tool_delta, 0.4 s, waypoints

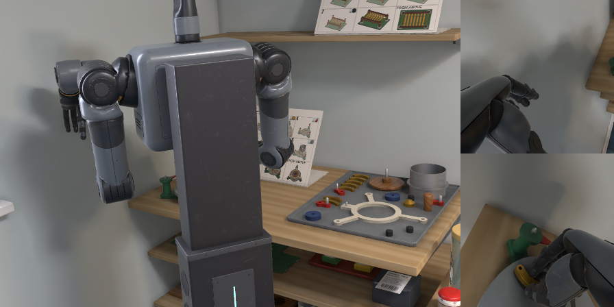R -211 662 1887, -1 100 0, -54 -1 84, 9, tips 16 32 124, 24 56 125, 6 57 125, -14 43 56. L -488 384 1628, 0 100 0, 35 0 -94, 96, tips 17 13 122, 29 -106 123, 6 -107 125, -18 -107 121. Base. Camera 1530, -2 29 96, 100 7 0

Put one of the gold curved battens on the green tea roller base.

R499499505500500500491t501513496i499493497m500495498r500500500 L500500500 B500500500
